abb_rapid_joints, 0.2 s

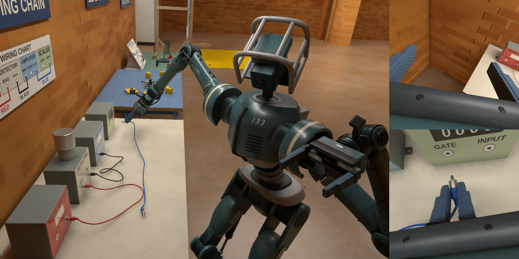R joints 5 124 -73 92 -118 -21 62, 281 -720 93, 64 -27 -72, -39 -92 0, 12. L joints -8 62 79 142 -93 87 21, 315 393 405, 97 -6 -24, -8 -100 -5, 110. Torso joints 378. Base. Camera 817 704 755, -51 -75 -43, -84 55 5
T_ROB_R: MoveAbsJ [5.5,123.8,-73.3,92.4,-118.4,-20.7,62.4], vmax, fine, tool0;
T_ROB_R: g_MoveTo 11.7;
T_ROB_L: MoveAbsJ [-8.4,61.9,79.0,142.1,-93.0,87.0,20.6], vmax, fine, tool0;
T_ROB_L: g_MoveTo 110.0;
Set_torso [378.0];
Set_base [0.0,0.0,0.0];

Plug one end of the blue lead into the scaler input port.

T_ROB_R: MoveAbsJ [-1.4,120.0,-71.6,82.1,-119.3,-24.2,69.3], vmax, fine, tool0;
T_ROB_R: g_MoveTo 0.0;
T_ROB_L: MoveAbsJ [-8.4,62.1,79.0,142.0,-93.0,87.1,20.7], vmax, fine, tool0;
Set_torso [377.0];
Set_base [0.2,0.0,0.0];
